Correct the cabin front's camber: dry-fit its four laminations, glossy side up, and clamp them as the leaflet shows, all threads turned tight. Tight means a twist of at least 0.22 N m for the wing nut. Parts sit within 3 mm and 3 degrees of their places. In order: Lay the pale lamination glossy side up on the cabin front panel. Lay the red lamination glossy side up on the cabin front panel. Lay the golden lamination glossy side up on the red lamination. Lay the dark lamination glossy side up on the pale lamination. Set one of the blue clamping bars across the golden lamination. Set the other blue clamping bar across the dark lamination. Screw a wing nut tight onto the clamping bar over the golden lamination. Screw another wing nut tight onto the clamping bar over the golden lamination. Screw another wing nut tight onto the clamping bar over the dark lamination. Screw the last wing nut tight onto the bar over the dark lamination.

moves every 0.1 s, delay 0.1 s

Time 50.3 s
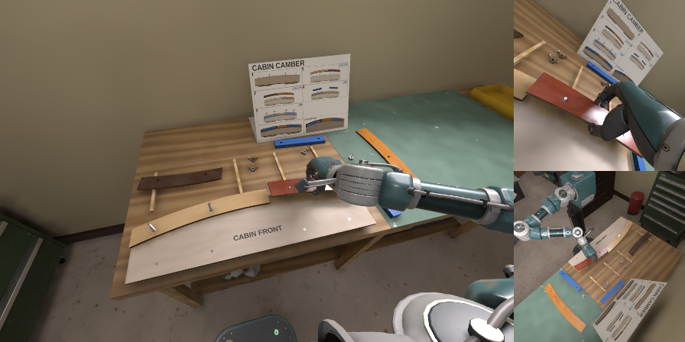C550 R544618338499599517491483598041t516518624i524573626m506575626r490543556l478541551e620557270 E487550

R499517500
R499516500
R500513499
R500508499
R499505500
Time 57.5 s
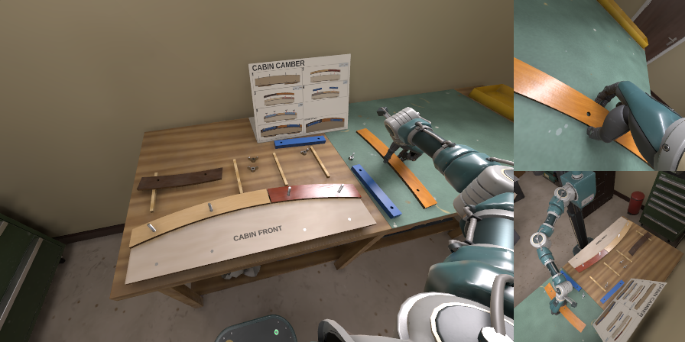C550 R634636382502600501597498524050t515511624i524576626m506577625r490540566l479539560e606569293 E487550

Rt502526496i499489498m500489497l501500497
Rr500500497
R500498498t502526495i499488498m499489497r500500497l501501497
R499490499
R498479499t501525495r500500497
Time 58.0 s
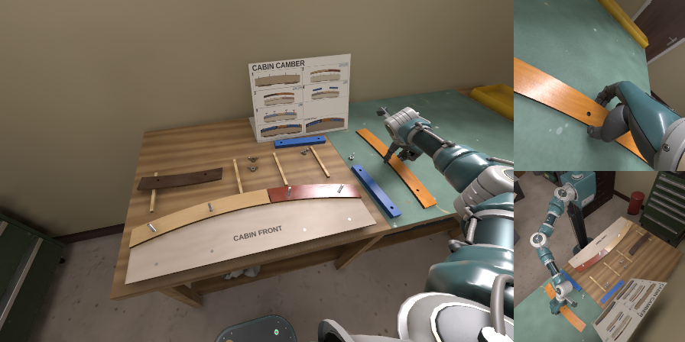C550 R634636382502600500597498525046t515514624i524575625m506575625r490540562l479539556e606569292 E487550

R494466498r500500497l500500498
R489459494500499500500e508484495
R477456489500494500500m500488497r500501497l500500498
R465458484500489500500
R452468479500484500500
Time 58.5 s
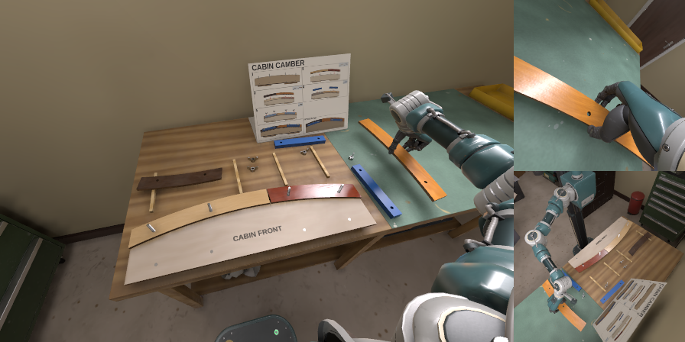C550 R630620380502600501596498527046t515514624i524575625m506575625r490540558l479540553e610563288 E487550

R444480476499480501500r500501499l500501499
R439491474499476501500
R438497474499474501500
R438500474499472500500r499501499l500501499
R438500474499471500500
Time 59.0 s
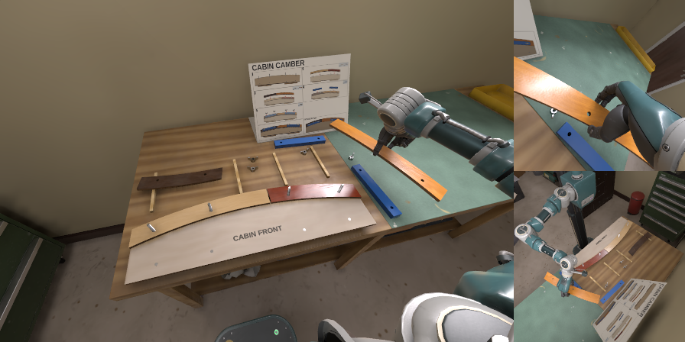C550 R603611369502600501581498559046t515514624i524575625m506576625r490541557l478541552e617558277 E487550

R437500474499470501500
R437500473498470501500
R437500473498470500500
R437500474499471500500
R438500474499472501500e497501507
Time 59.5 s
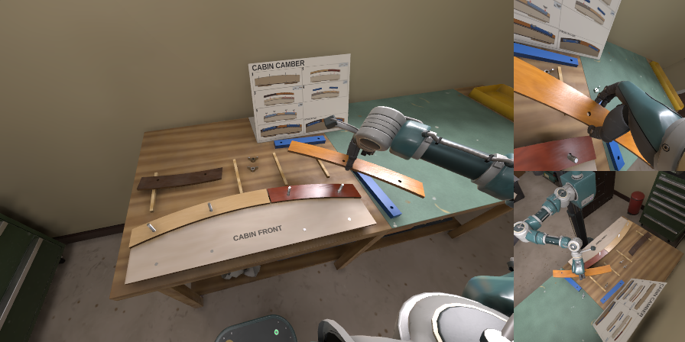C550 R572611356502600499541500591046t515514624i524575625m506576625r490542556l478542551e619556273 E487550

R438500474499474501500e495503511
R442499476499477500500e493504516
R446500477499481500500e490509519
R455499481500486500500e490510518
R463500483500490500500e489509517
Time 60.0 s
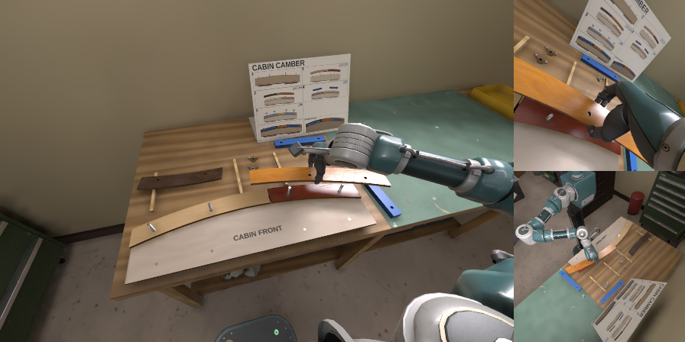C550 R542611344502600499500501600046t515514624i524575625m506576625r490542556l478542551e615559280 E487550

R473500488500494500500
R480499491499496500500
R489499495
hold
hold
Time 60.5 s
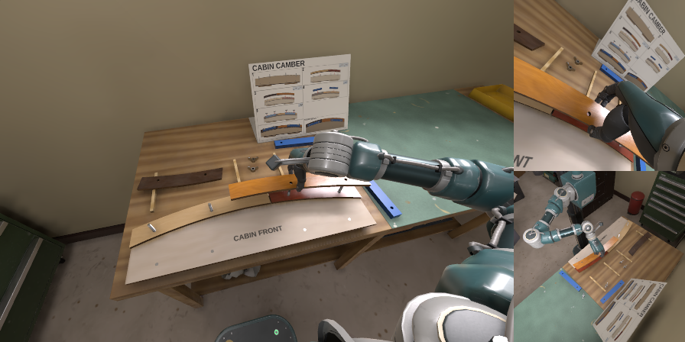C550 R529612338503600499489502599046t515514624i524575625m506576625r490542556l478542551e611563288 E487550

hold
hold
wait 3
R500503499502500502500
R500506499503500503500
R500507498
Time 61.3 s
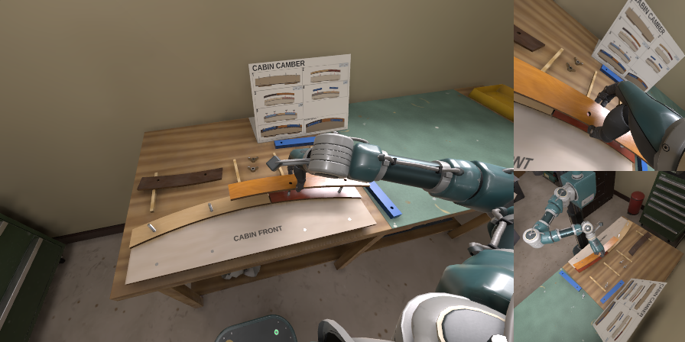C550 R530613338501600500489500599046t515514624i524575625m506576625r490542556l478542551e611563287 E487550

R499505498
R499503499
R499503499
R499502499500499500500
R499502498
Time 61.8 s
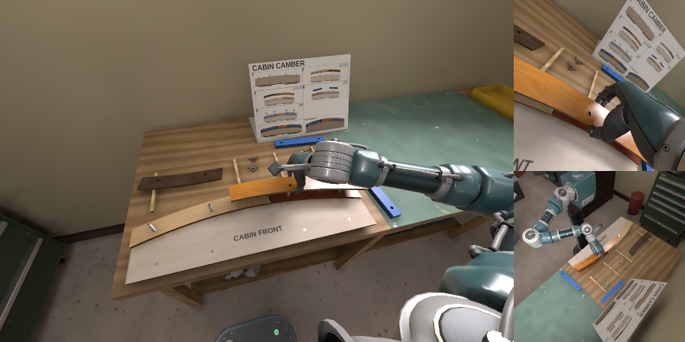C550 R529615338500600501489499599046t515514624i524575625m506576625r490542556l478542551e612564286 E487550

R499502499500500500500
R499503499500501499500
R499505500
R499505499
R499504499
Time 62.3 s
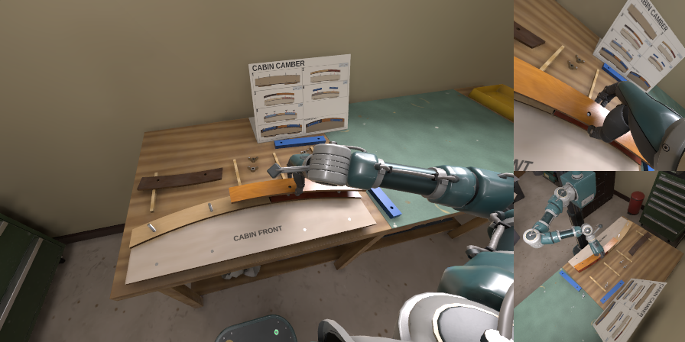C550 R529617338500600501489499599046t515514624i524575625m506575625r490542556l478542551e612564286 E487550

R499501499
hold
hold
R499502499
R500507499
R500512499
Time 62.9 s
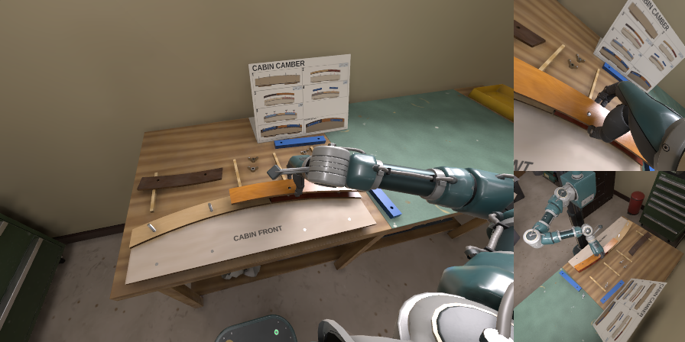C550 R529618338500600501489499599046t515514624i524575625m506575625r490542556l478542551e611565286 E487550

R500514499
R499512499
R499509499
R499506499
R499503499
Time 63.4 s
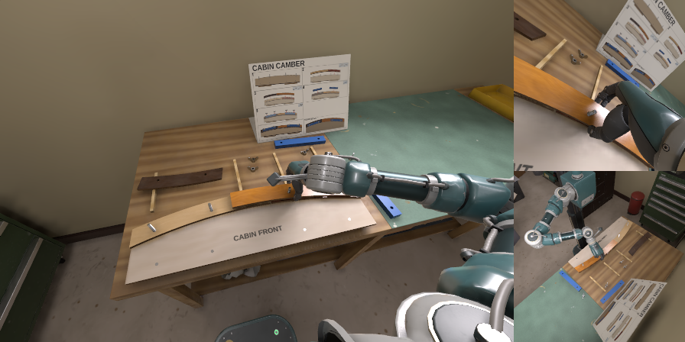C550 R530624338500600501489499599046t515514624i524575625m506575625r490542556l478542551e611567286 E487550

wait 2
R499501500t502519497i499491498m500491497r500501500
Rt500506500i500497500m500497500
R500500499t500499500i500501500m500501500r500499500
R500499499i500502500m500502500r500499500
R500497499t500499500i500502500m500502500
R499492499t500499500i500503500m500503500
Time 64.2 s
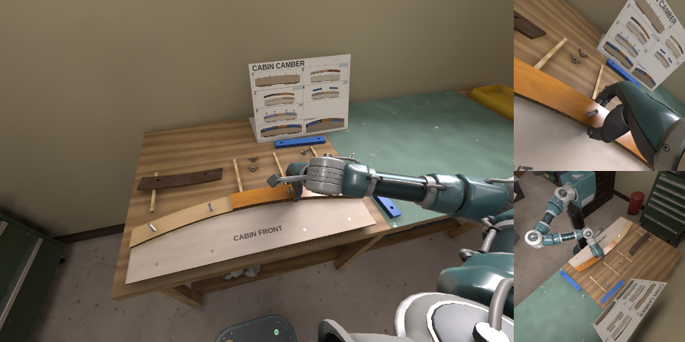C550 R530625338500600501489499599050t515511624i524576625m506577625r490542556l478542551e611567286 E487550

R499483498t500496500i500507500m500507500r500500501l500499501
R499477498t500493500i500510500m500510500r500499504
R499482498t500495500l501498505
Rr500499507l501499503
Rl501499506
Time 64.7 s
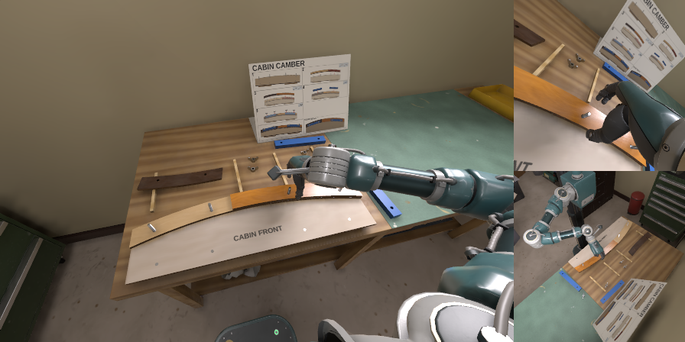C550 R530618338500600501489499599066t514506624i524586625m506586625r490541559l478541553e612565286 E487550

Rr500500504
Rr500500502l500499504
Rt501501500r500500502
R499500499
R499500500
hold
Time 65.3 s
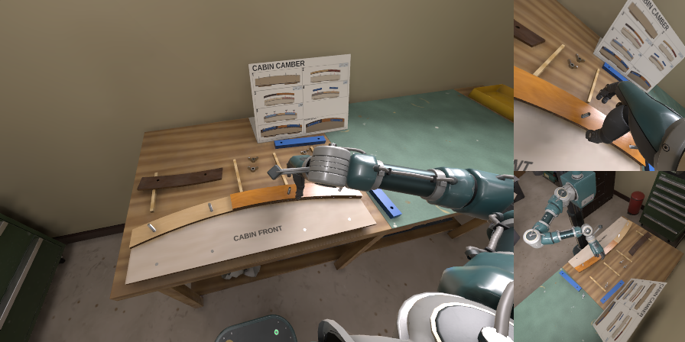C550 R530618338500600501489499599067t515506624i524587625m506587625r490540566l478539559e612565286 E487550

hold
hold
R487500501t500501500m500499500
R474500504e482508523
R461500507500499500500
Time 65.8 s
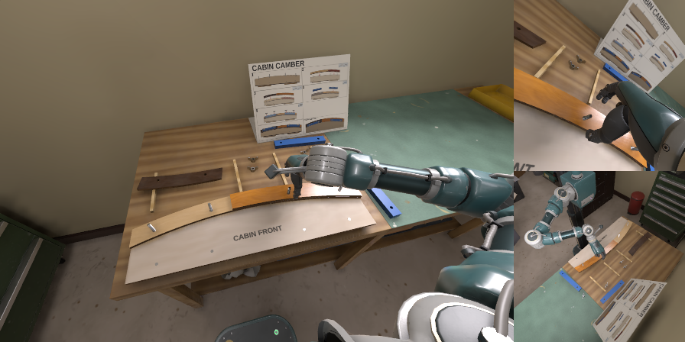C550 R526618339500600501489499599066t515506624i524587625m506587625r490540566l478539559e610566288 E487550

R455500508
R447500508500498501500
R442499509
R439499510501498501500e448513535
R438500510501497501500e446509531
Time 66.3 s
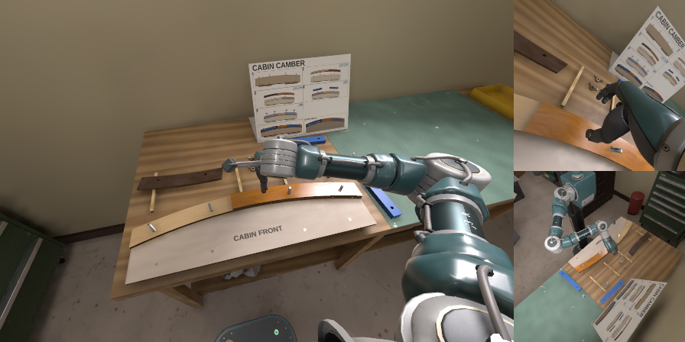C550 R502618344499600501486499599066t515506624i524587625m506587625r490540566l478539559e591574305 E487550

R437500510500497502500e446508526
R437500510500498502500e445507522
R437499510501498502500
R438499510501497501500
R438500510500497501500
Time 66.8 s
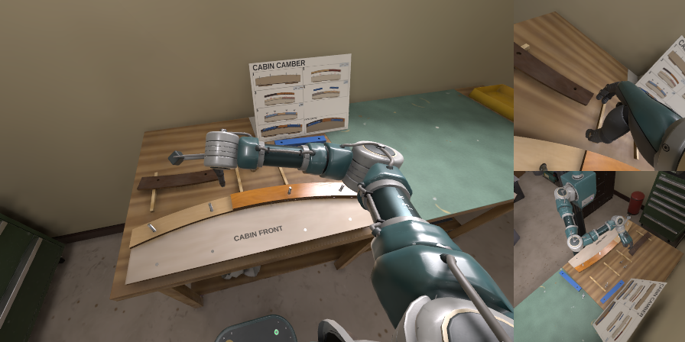C550 R470618349497600501482498598065t515506624i524587625m506587625r490540566l478539559e563578318 E487550

R439501510500498502500e444499506
R443504509e448499502
R449507508501499501500e453500499
R459513506501499501500e462504496
R470516505
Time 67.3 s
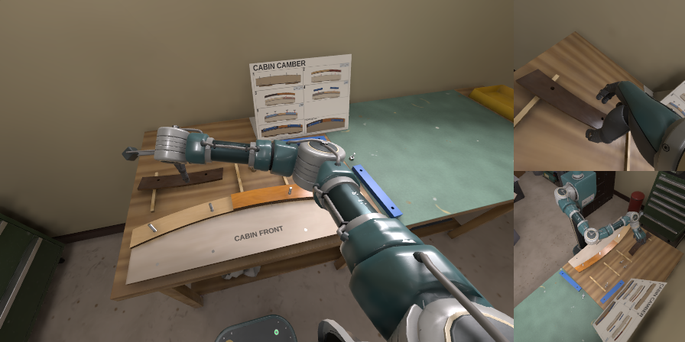C550 R442620354496600501479499598065t515506624i524587625m506587625r490540566l478539559e535578321 E487550

R483518503
R492517500
R498510499
hold
R500500499
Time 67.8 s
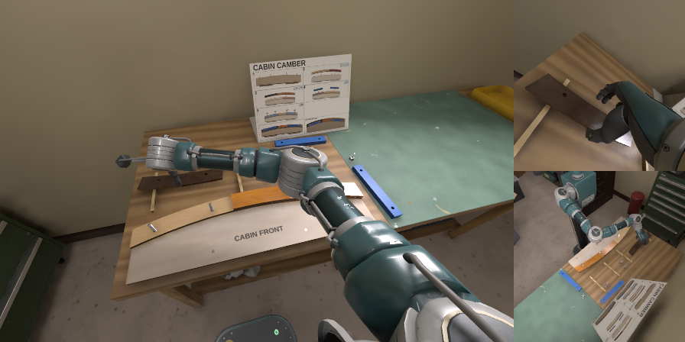C550 R435628355495600501479498598065t515506624i524587625m506587625r490540566l478539559e527581319 E487550

R500500499
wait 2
R499505499t500502500i500499500m500499500
R499511499t500510500i499495500m500495500r500500499l501500499
R499515499t500503500i500499500m500499500r500500501l501500500
R499513499t500511499i500494500m500494499r500500499l500500499
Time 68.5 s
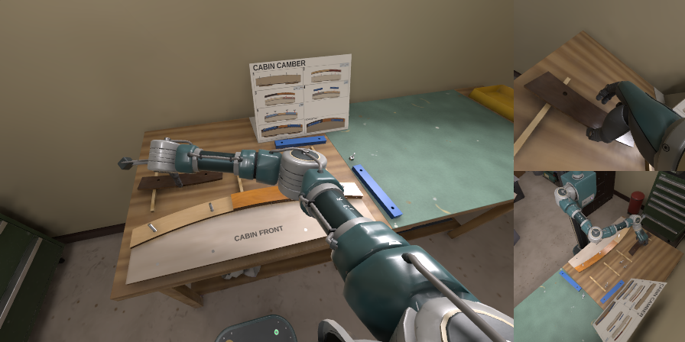C550 R435631355495600501479498598058t515511624i523585625m506584625r490540566l479539559e527582318 E487550

R499509499t500497500i501500500m500501500r500500501l500500501
R499506499
R499503499i500502500
Rt500497500
hold
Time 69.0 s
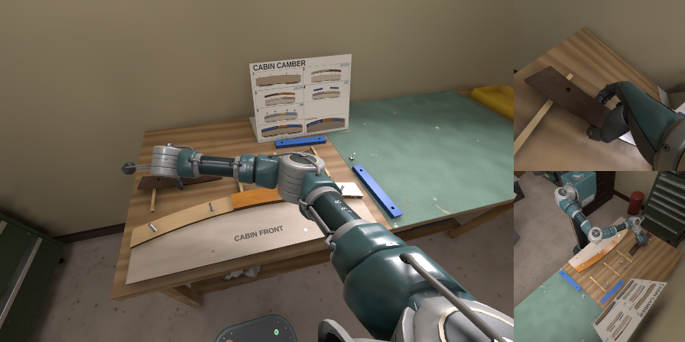C550 R435634356495600501479498598060t515509624i524584625m506584625r490540566l479539560e526584317 E487550

hold
R499500500t500506500i500495500m500495500
R498501502t500506500
Ri500495500m500495500
Rt500499500i500495500m500495500
R500500499i500495500m500495500
Rt500499500i499500500m500495500
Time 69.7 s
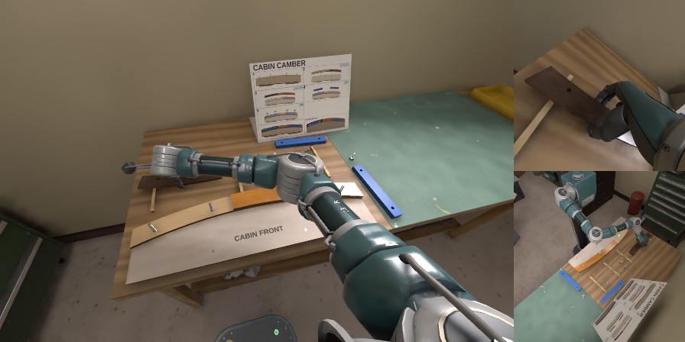C550 R434635356495600501478498598050t515514624i524579626m506579625r490540566l479539560e526584317 E487550

Rt500506500i500499500m500499500r500500499l500500499
Rt501516498i499495499m500497499r500500497l500500498
Rt502524496i499489498m500492497l501500497
Rt502524496i499489498m500490497r500500497
Rt501524496i499487498m499488497r500500497l501501497
Rt501524495i499487498r500500497
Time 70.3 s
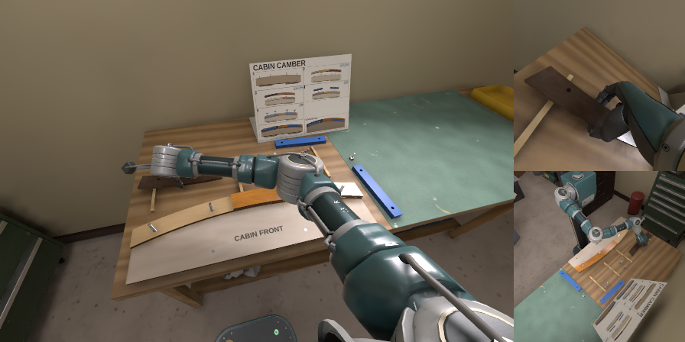C550 R434635356495600501478498598046t515515624i523577625m507577625r490540563l479539557e526584317 E487550

R500498499r500500497l500500498
R500491499m500488497r500500497l500500498
R499480498e498488505
R500469495r500501497l500501498
R501462492500498500500
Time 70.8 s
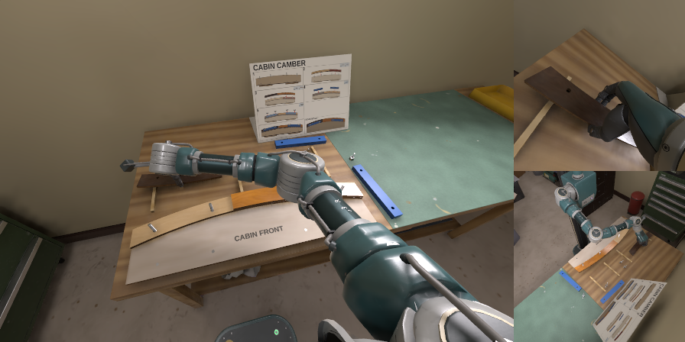C550 R434631356495600501479498598046t515516624i523577625m506577625r490540559l479540554e526583318 E487550

R503465489500487500500
R504471487500474500500r500501499l500501499
R505480486500466499500e529488507
R505484486500464500500e527488506
R504488486500464500500r499501499l500501499
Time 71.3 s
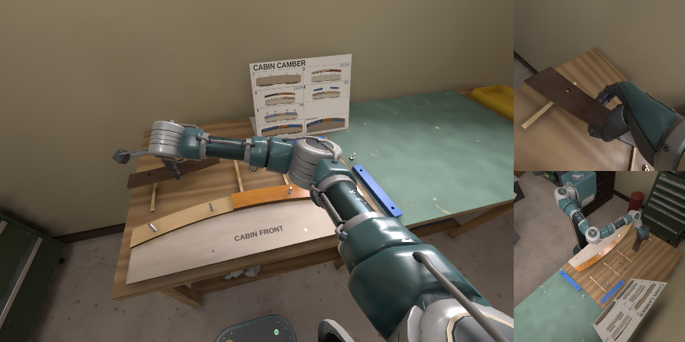C550 R436616351495600500451498587046t515516624i524577625m506577625r490541557l478541552e534576322 E487550

R504490486500464500500
R503492486500463500500
R504494486500463500500
R504496487500463500500
R504496487500464500500
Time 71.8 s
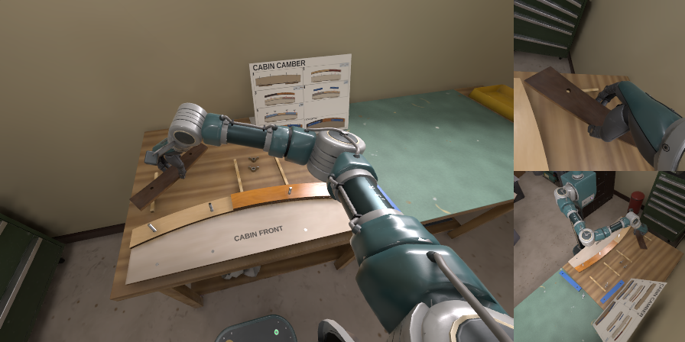C550 R438612344497600497409499541046t515515624i524577625m506577625r490542556l478542551e544572323 E487550

R503497486500464500500
R503498485501463500500
R503498486501463501500
R504498486500463500500e483499500
R504499486500463500500e479497500
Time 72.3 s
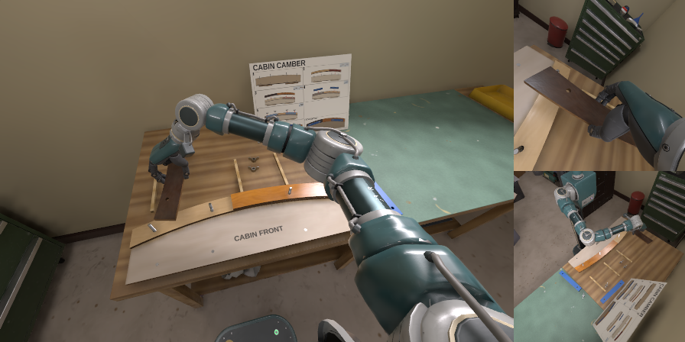C550 R441611338499600497402499479046t515516624i524577625m506577625r490542556l478542551e541574323 E487550

R504499487501463500500e476495500
R504500486501464501500
R504499486501464501500
R504500486501463500500
R503500486501463500500
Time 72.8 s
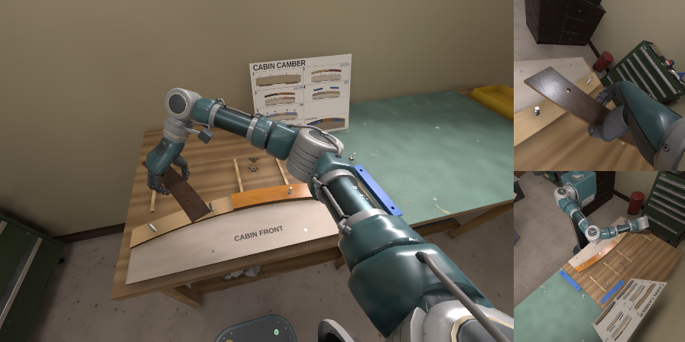C550 R443611332501600498434499425046t515516624i524577625m506577625r490542556l478542551e531572322 E487550

R504500484501464500500
R505500484500464500500e474490496
R505500483500464500500e479482497
R505500482501464501500e481473500
R506501480501464501500e483472500
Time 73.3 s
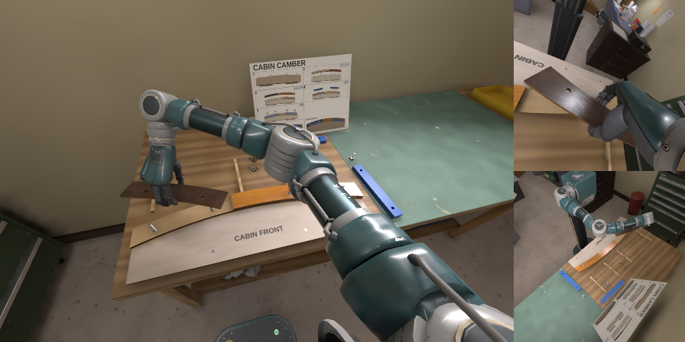C550 R446611325501600499493499400046t515516624i524577625m506577625r490542556l478542551e518568320 E487550

R507503479500466500500e486474498
R507505481500477500500e493487499
R505507485500489500500e499496500
R503506492
Rt503524495r500501500
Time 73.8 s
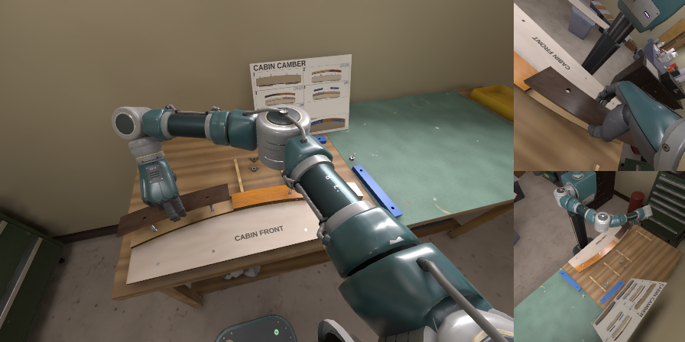C550 R449613316501600501539500408046t515516624i524577625m506577625r490542556l478542551e514558321 E487550

R500499499500500500500
hold
hold
hold
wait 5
R501503499
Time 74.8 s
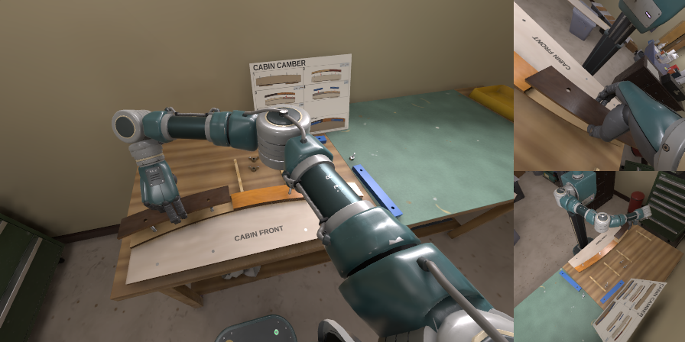C550 R450614315501600500539500408046t516515624i524577625m506576625r490543556l478542551e514558321 E487550

R501506499500499500500
R501506499t501524495
R500505499
R500504499
R500503498
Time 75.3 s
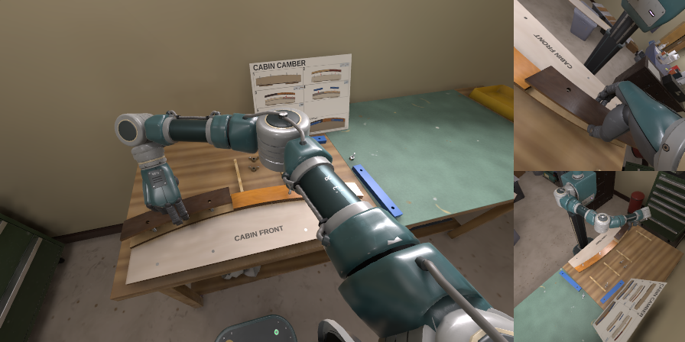C550 R450616316501600500540500408046t516515624i524577625m506576625r490543556l478542551e514559321 E487550

R500502498
R500502499501499500500
R500502499501500500500
R500502499500501500500
R500504499
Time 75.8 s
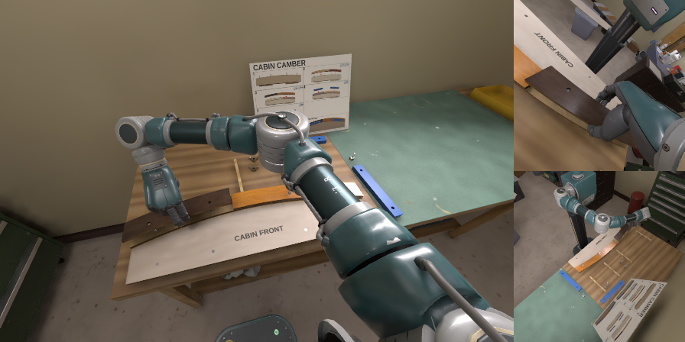C550 R450618315501600501540501409046t516515624i524577625m506576625r490543556l478542551e514560320 E487550

R500505499500500500500
hold
R500501499
hold
hold
R499503498
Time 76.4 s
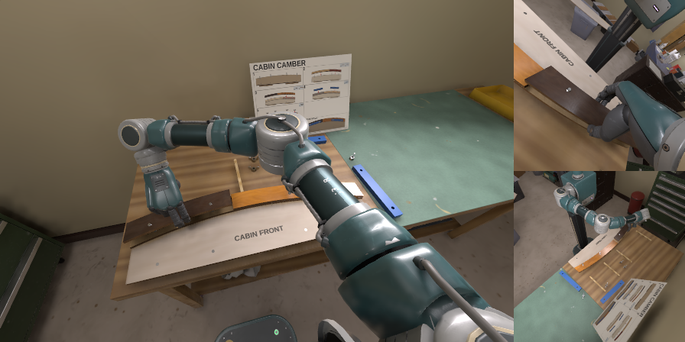C550 R450619316501600501540500408046t516515624i524577625m506576625r490543556l478542551e514561320 E487550

R499507498t500524495
R499512499
R500514499
R500513499
R500510499
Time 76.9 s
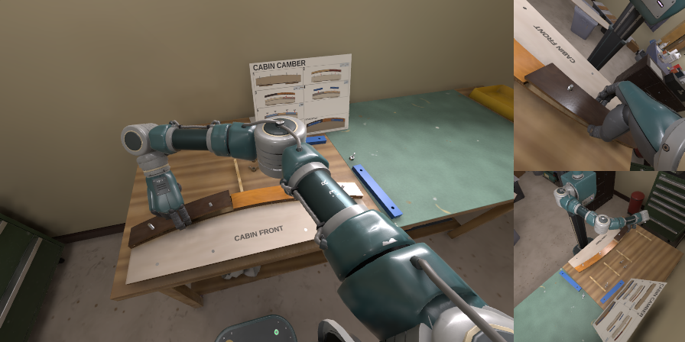C550 R450624316501600501540500408046t515516624i524577625m506577625r490543556l478542551e513564320 E487550

R500506499
R500503499
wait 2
R499502499t500512498i500493499m500494498
Rt501500500i500499500m500499500
Rt500499500i500501500m500501500
R500500499t500499500i500502500m500502500
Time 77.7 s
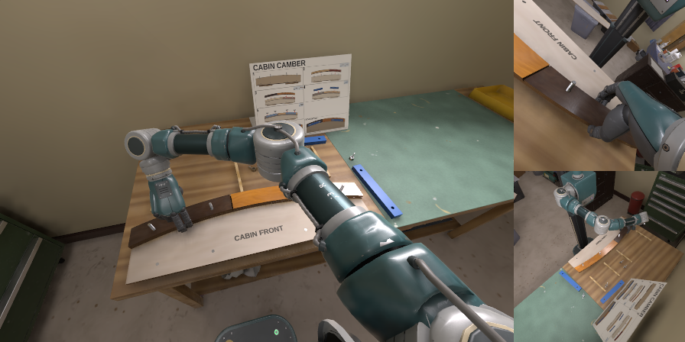C550 R450627316501600501540500408047t515515624i524577625m506577625r490543556l478542551e513566319 E487550

R500497499t500499500i500502500m500502500
R500492499t500498500i500503500m500503500
R500483499t500492500i500508500m500508500r500498503l501498502e499488502
R500477499i500508500m500508500r500497504l500499503
R500483499r500498506l501498506
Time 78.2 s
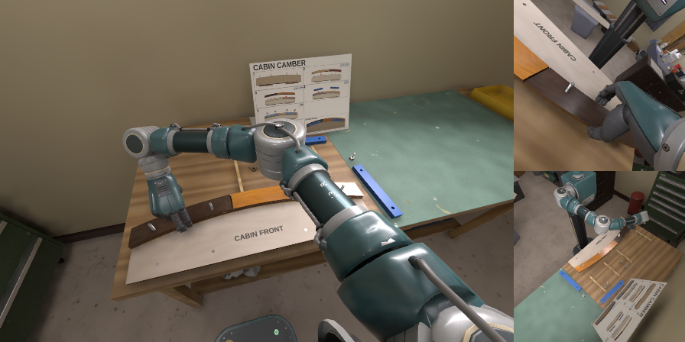C550 R450624315501600501540500408056t515511624i524582625m506582625r490542557l478542551e513564320 E487550

Rt500498500r500500504l500499504
Rr500500503
Rr500500502l500500502
R501498499t500504500i500497500m500497500r500500504l501499503
R505489500t500509500i500492500m500492500r500500503
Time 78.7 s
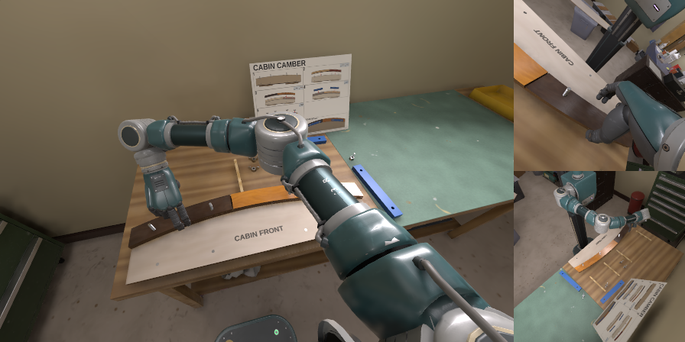C550 R450620316501600501540500408067t515505624i524587625m507587625r490540564l478540557e514561320 E487550

R511479501500501500500t500503500i500499500m500499500
R525477504500504500500t500510500i500495500m500495500r500500499l500500499
R539481507500508500500t500503500i500496500m500496500r500500501l500501500e546490511
R553488510500512500500t500504500r500500501e560493511
R560493511500515500500t500503500r500500501l500500501e568496507
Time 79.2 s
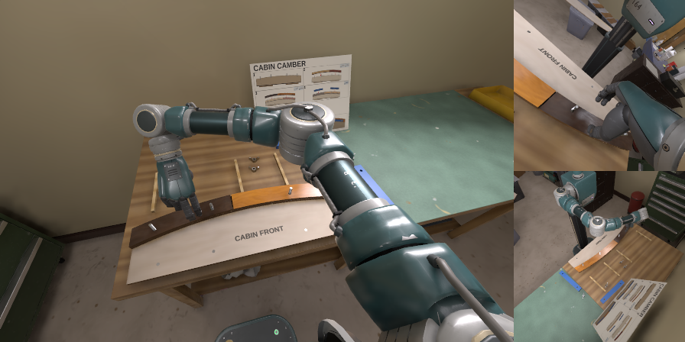C550 R462612318501600501533500406050t515515624i524580625m506580625r490540566l479539559e525559324 E487550

R563498511500517500500t501513498i499494499m500494499r500500497l500500498e573499501
R563498511500519500500t500501500i500498500m500499500r500500499l500499500e571499495
R563499511500521499500e571501488
R563499511499522499500l501500501e569500482
R563500511500523499500i500501500r500500501e567500476
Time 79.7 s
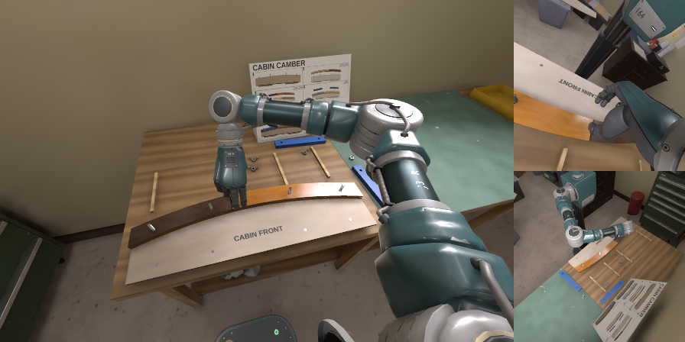C550 R493610324501600501501501400043t515518624i524576625m506577625r490540565l478539559e561557323 E487550

R563500511500524500500e564499471
R563500511500525500500e561498466
R563500512500525500500e554497464
R563499512500525499500e548497462
R563499512500525499500e543498460
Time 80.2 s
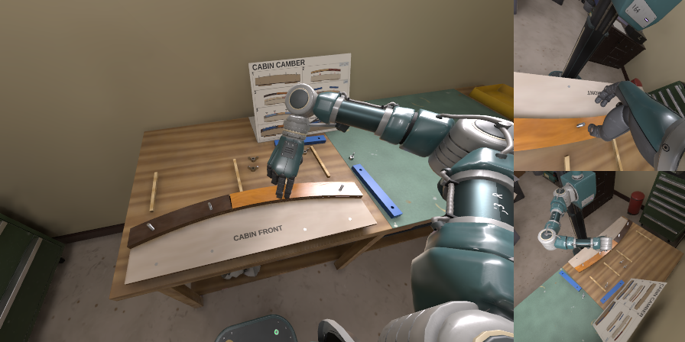C550 R526610331500600500459500409045t515517624i524577625m506577625r490540566l479539559e593555308 E487550

R563500511499525500500e537499461
R563500511500524500500e532497462
R563500512500524500500e526497465
R562498512500523499500
R562499512500522499500
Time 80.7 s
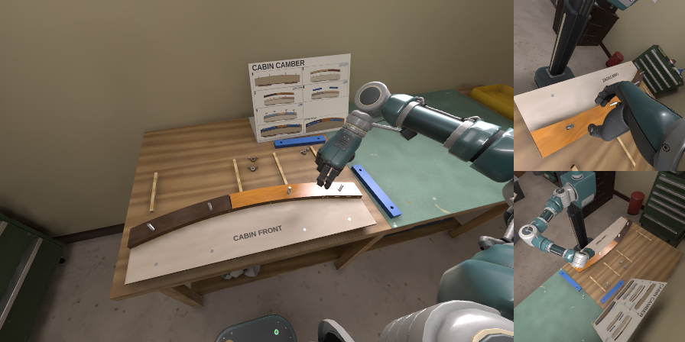C550 R558610338500600499424499435045t515517624i524577625m506577625r490540566l479539559e611554288 E487550

R562500511500520500500
R563503511500518500500
R561507511500517500500
R554516510501514499500
R544524508501511499500
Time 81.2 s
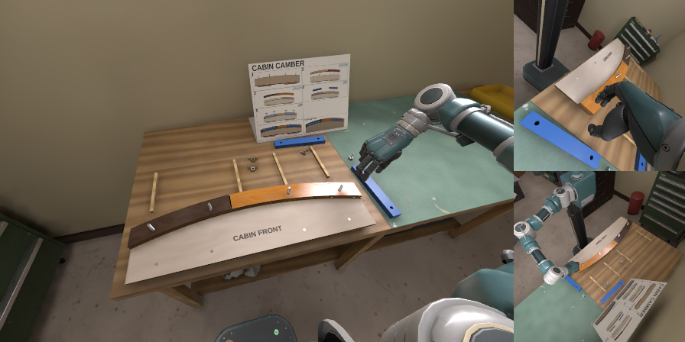C550 R590612344499600499407499464045t515517624i524577625m506577625r490540566l479539559e617554278 E487550

R529530506501506499500
R516531503
R506527501500500499500
R501520499
R499511499
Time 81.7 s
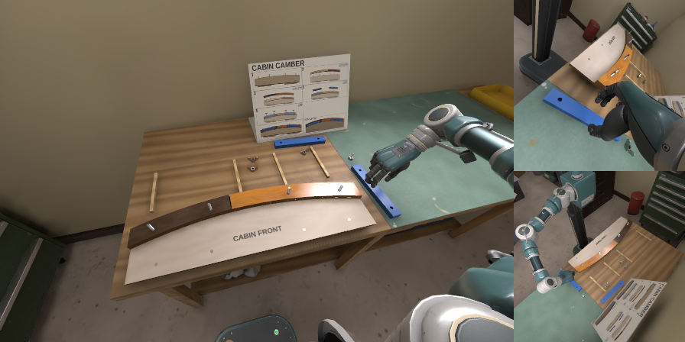C550 R601627347500600499404500471045t515517624i524577625m506577625r490540566l479539559e616557280 E487550

Re498498503
hold
hold
R499499498
hold
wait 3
